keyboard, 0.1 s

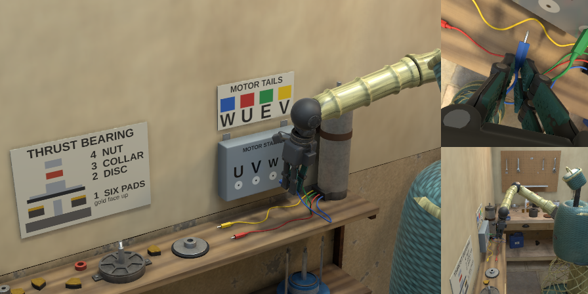R 198 884 1820, -12 98 17, 76 -2 65, 11. Camera 1014, 0 39 92, 100 0 0

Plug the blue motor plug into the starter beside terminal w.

> a2 r1 w6 k2 e3 l1 x11
